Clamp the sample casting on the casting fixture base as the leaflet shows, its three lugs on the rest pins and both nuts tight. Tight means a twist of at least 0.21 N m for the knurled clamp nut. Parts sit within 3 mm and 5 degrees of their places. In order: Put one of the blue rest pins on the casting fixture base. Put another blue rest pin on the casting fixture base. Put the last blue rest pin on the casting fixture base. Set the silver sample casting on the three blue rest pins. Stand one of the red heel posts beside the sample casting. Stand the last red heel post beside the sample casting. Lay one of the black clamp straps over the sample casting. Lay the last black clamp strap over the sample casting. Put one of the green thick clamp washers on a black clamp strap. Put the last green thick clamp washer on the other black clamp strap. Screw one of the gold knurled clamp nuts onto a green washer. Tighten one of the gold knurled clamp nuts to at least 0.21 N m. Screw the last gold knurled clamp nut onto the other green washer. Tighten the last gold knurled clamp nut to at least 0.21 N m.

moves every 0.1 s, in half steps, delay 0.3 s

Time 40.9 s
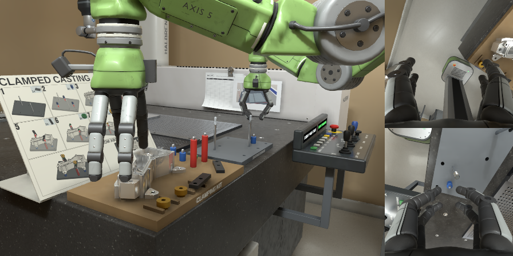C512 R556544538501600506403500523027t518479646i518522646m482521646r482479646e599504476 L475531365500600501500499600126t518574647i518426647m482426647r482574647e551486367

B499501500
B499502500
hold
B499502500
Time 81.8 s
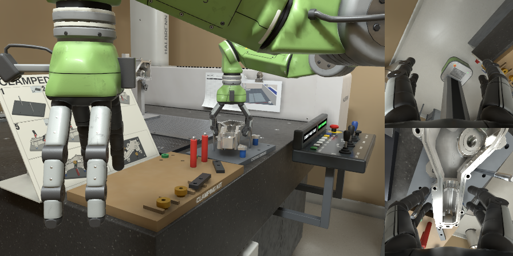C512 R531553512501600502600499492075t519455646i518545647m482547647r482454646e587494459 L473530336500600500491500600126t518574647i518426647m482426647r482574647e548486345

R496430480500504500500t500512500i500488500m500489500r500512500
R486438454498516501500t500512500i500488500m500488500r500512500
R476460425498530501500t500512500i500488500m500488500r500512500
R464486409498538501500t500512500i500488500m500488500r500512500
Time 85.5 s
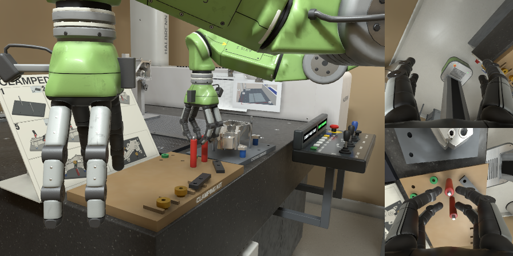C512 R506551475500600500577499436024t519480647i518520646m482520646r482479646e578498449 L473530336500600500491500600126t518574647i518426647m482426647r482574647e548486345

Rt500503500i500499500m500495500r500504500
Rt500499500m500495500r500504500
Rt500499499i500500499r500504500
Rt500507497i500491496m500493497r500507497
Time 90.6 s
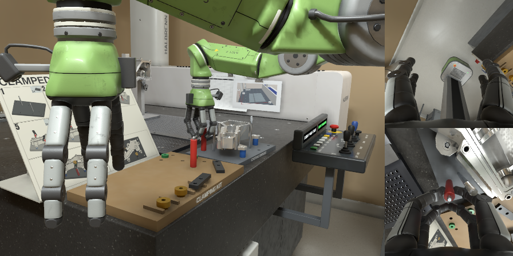C512 R506556511500600500563500422011t519488646i518515646m482504643r482494643e569493466 L473530336500600500491500600126t518574647i518426647m482426647r482574647e548486345

Rt500499500i500502500m500501500r500499500
Rt500498500i500502500m500502500r500498500
Rt500493500i500507500m500511501r500492501
Ri500505500m500513502r500490502
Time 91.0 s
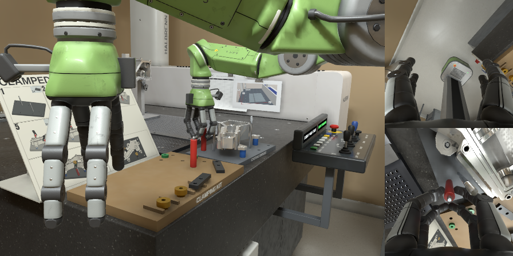C512 R506556511500600500563500422016t518486646i518517646m482506644r482492644e569493466 L473530336500600500491500600126t518574647i518426647m482426647r482574647e548486345

R501492497t500497500i500502500m500510502
R500480491500496500500i500499500m500506501r500495502
R494468476500488500500i500498500r500497501
R483460451500476500500
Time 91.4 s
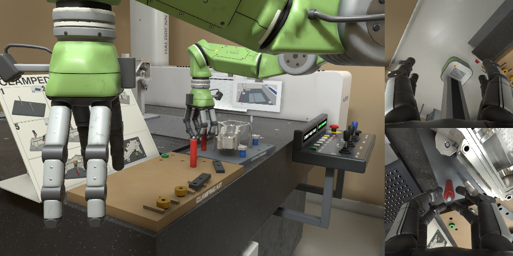C512 R506556511500600500563500422027t518480647i518522646m482514645r482486645e569494466 L473530336500600500491500600126t518574647i518426647m482426647r482574647e548486345

R476460425500462500500
R473464409500446500500
R477468403499440498500
R487468401499440498500
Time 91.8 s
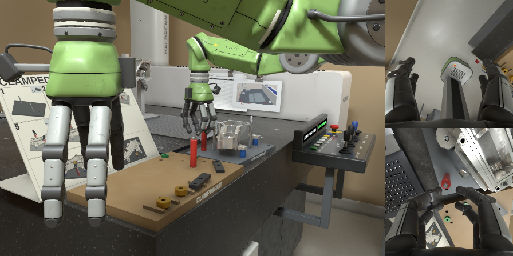C512 R504550505500600500570500429026t518480647i518521646m482520646r482481646e569492463 L473530337500600500491500600126t518574647i518426647m482426647r482574647e548486345

R498470400500440500500
R508472403498440501500
R513480409497446499500
R512498427499460498500
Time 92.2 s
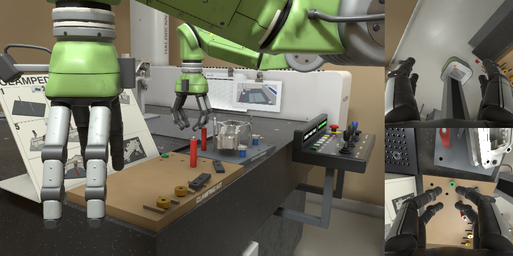C512 R499543484500600501594500465025t518480647i518521646m482520646r482480646e570491454 L473530336500600500491500600126t518574647i518426647m482426647r482574647e548486345

R509514450499476498500
R504520474497488499500
R503518492
R504510498
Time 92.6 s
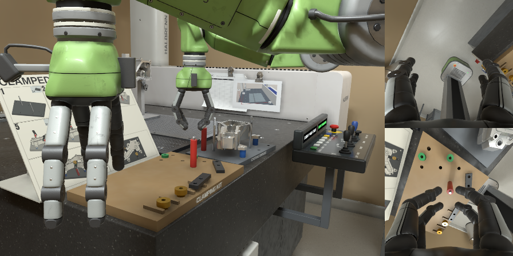C512 R501540463500600501600500505025t518480647i518521646m482520646r482480646e575492445 L473530336500600500491500600126t518574647i518426647m482426647r482574647e548486345

hold
hold
hold
hold
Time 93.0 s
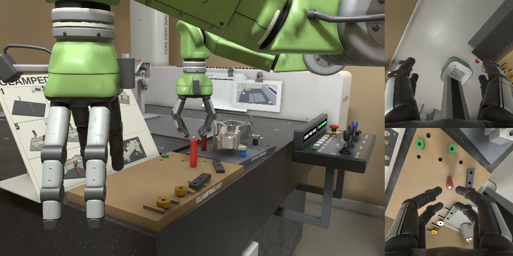C512 R501543461500600500600500509025t518480647i518521646m482520646r482480646e576493445 L473530336500600500491500600126t518574647i518426647m482426647r482574647e548486345

hold
R501500502
hold
hold
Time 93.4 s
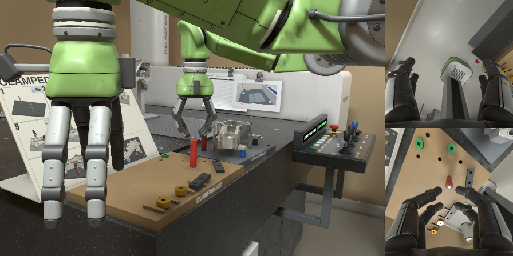C512 R501543461500600500600500509025t518480647i518521646m482520646r482480646e576493445 L473530336500600500491500600126t518574647i518426647m482426647r482574647e548486345

hold
hold
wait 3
R503500501
hold
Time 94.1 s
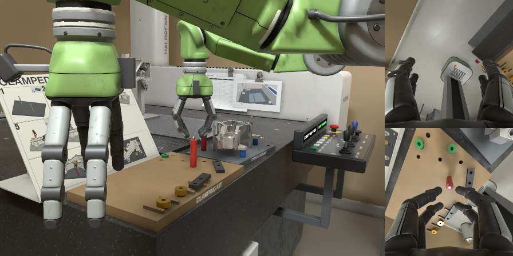C512 R501543461500600500600500509025t518480647i518521646m482520646r482480646e576493445 L473530336500600500491500600126t518574647i518426647m482426647r482574647e548486345

hold
R504512500
R505526502
R505536502
R504542500t500503500i500498500m500498500r500502500
R503534501t500505500i500495500m500496500r500504500
R503520501t500505500r500504500
